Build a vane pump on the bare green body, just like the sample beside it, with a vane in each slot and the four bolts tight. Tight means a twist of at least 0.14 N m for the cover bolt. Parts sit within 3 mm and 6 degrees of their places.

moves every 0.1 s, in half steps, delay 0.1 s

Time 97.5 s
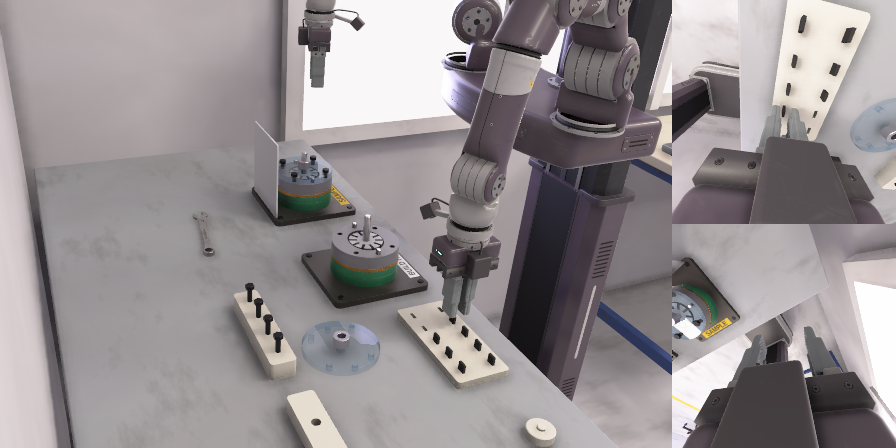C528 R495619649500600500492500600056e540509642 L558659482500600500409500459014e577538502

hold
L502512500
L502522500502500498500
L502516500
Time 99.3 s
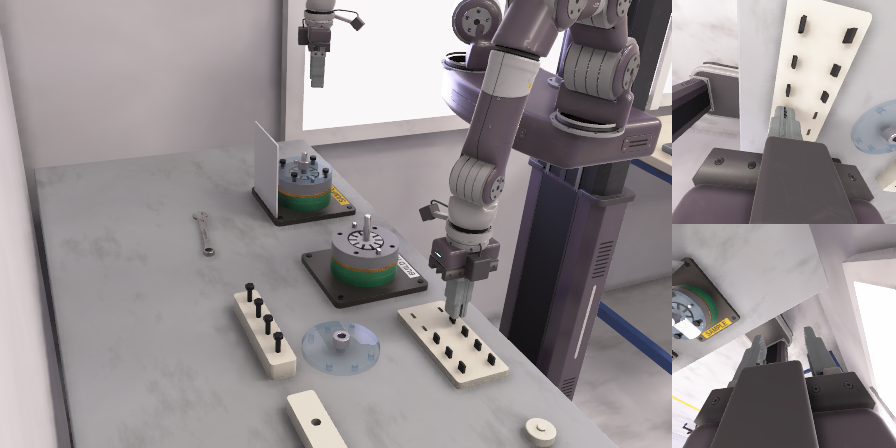C528 R495619649500600500492500600056e540509642 L558658481500600500409501459003e577537503

L459456535500538500500
L441458550500560500500
L429458560502570500500
L422454568502574500500
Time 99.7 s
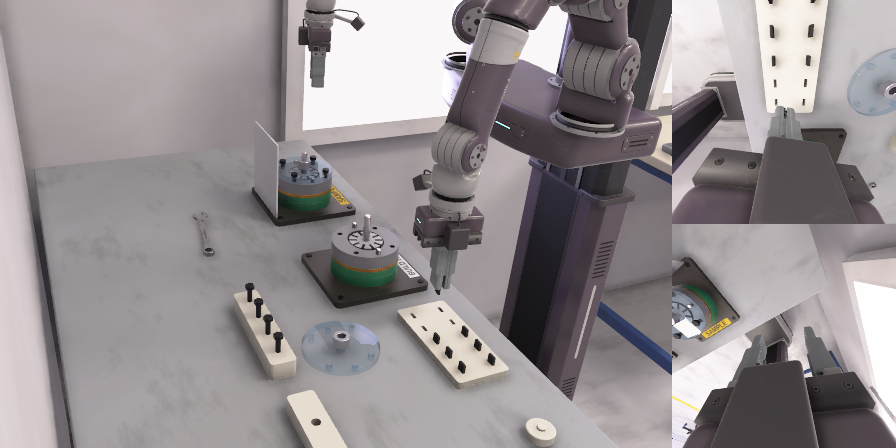C528 R495619649500600500492500600056e540509642 L549649489501600499401501484003e575531511

L420454570502574500500
L420456568502572502500
L420458568502574502500
L425466563500572500500
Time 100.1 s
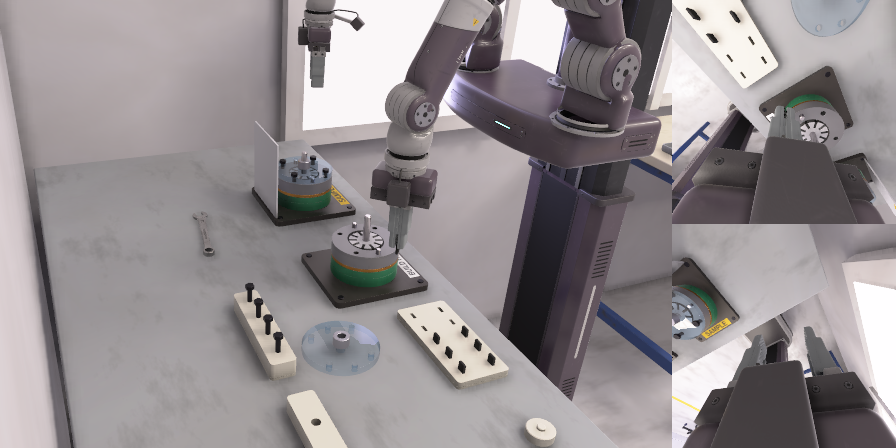C528 R495619649500600500492500600056e540509642 L533640503501600499407501537003e569526523

L439496551500558500500
L454524538502540502500
L475536520502520502500
L493536507500508502500
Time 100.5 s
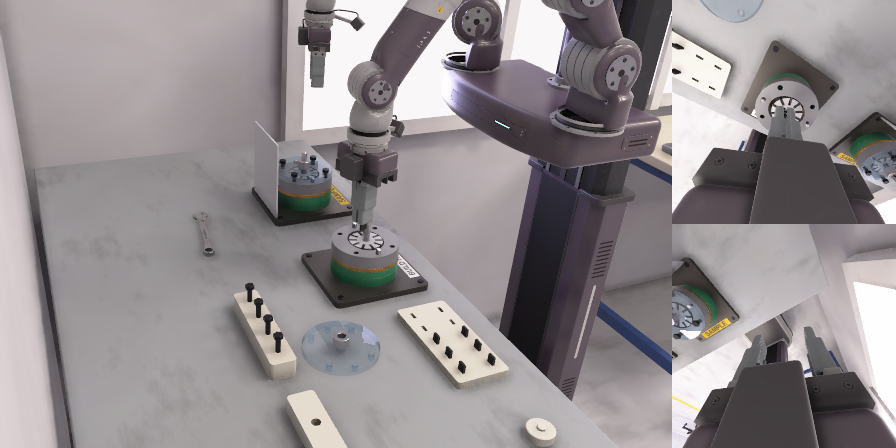C528 R495619650500600500492500600056e540509642 L519638515501600499431501573003e562529530

L500524500
L504508499
hold
hold
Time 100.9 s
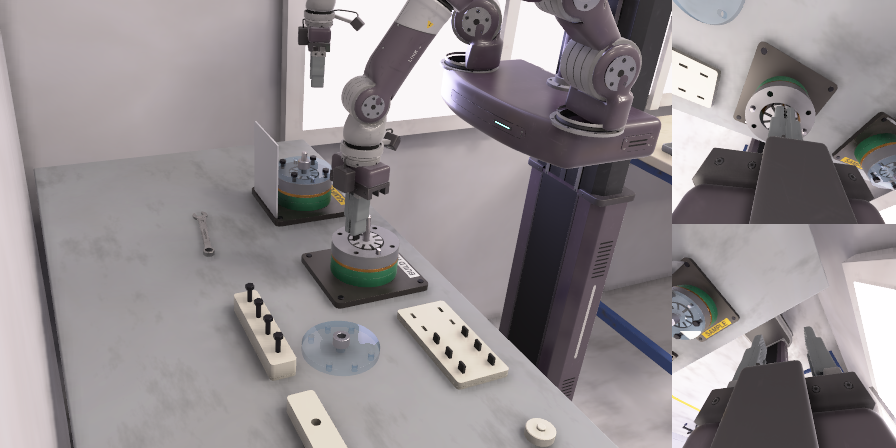C528 R495619649500600500492500600056e540509642 L518644516500600500434501575003e560532530

hold
L502504500
L502508500
L502510500
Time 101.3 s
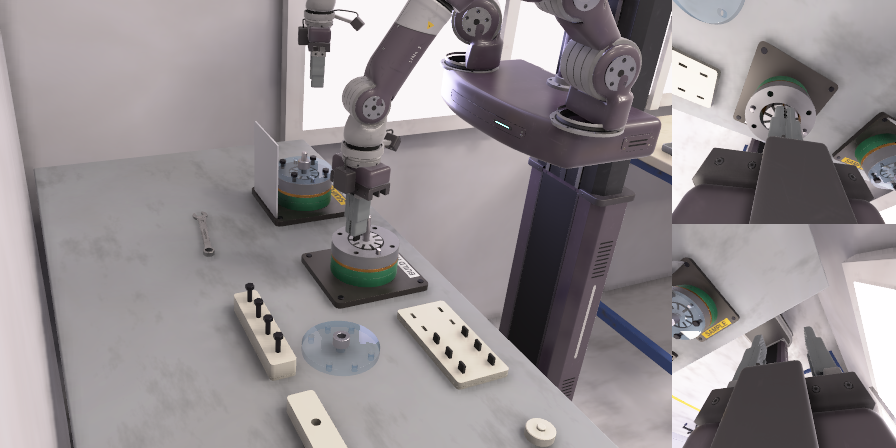C528 R495619650500600500492500600056e540509642 L518644516500600500434501575003e560533530

L502510500502502500500
L502510500
L502510500500500500500
L502508500
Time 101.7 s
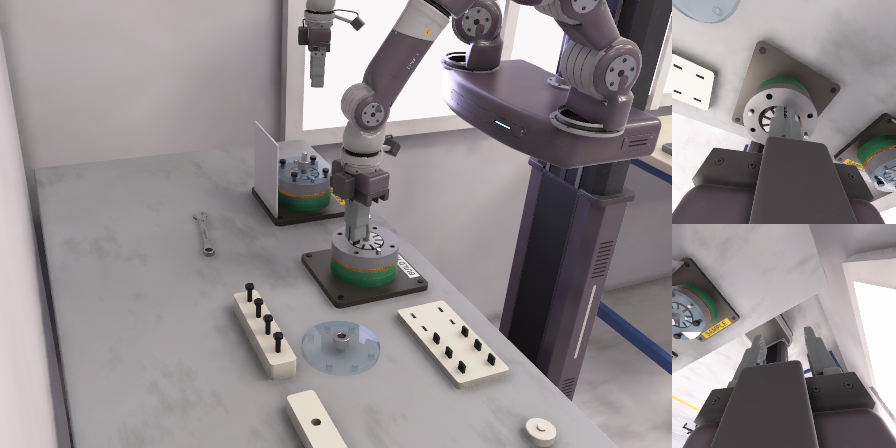C528 R495619650500600500492500600056e540509642 L518647516501600500434500575003e559534529

L504508501
L504510501
L502510500
hold
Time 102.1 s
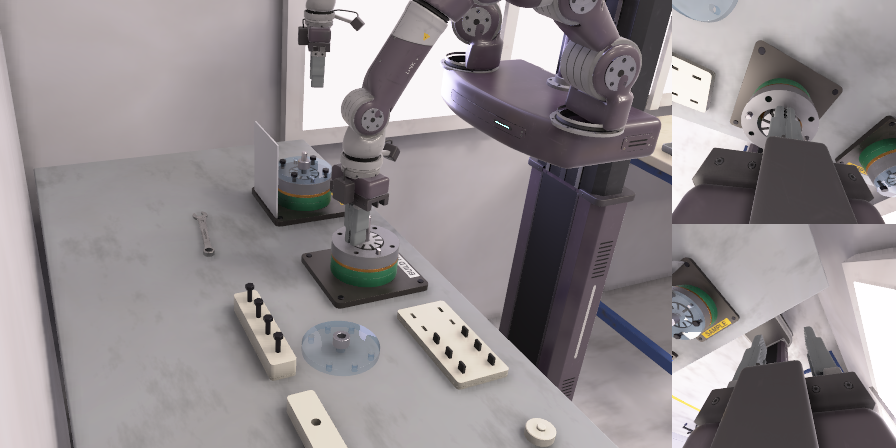C528 R495619650500600500492500600056e540509642 L518649516501600500434500575003e558536529

hold
hold
L504498499500500500511
hold
hold
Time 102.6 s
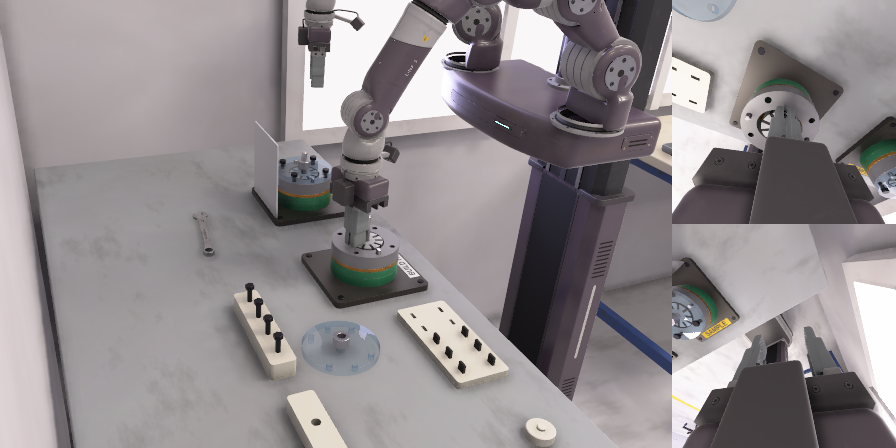C528 R495619650500600500492500600056e540509642 L518649516501600500434501575008e558537529

hold
L502488500
L504470497
L514460484500508500500
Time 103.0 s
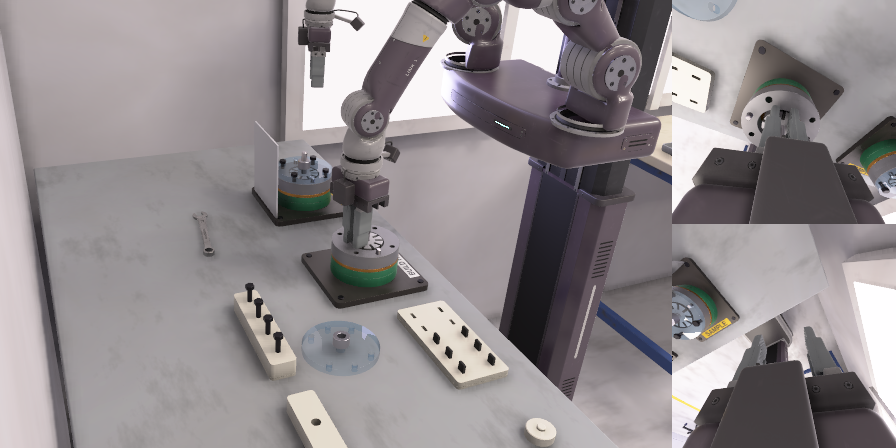C528 R495619649500600500492500600056e540509642 L518649516501600500434501575014e558536529

L528464463500520500500
L540480447500546500500
L543498440500576500500
L548514433500594498500
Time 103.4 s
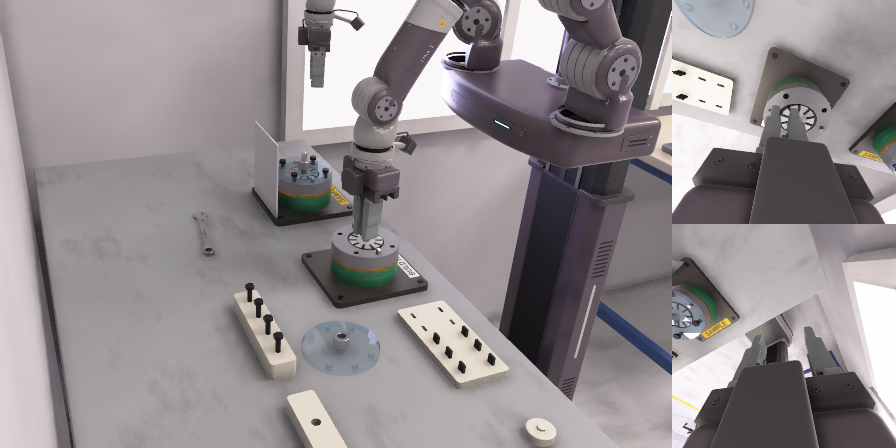C528 R495619650500600500492500600056e540509642 L523642509500600500449500586014e563530525

L552526424498602498500
L558532420498604500500
L561534417500602500500
L560534419498602498500
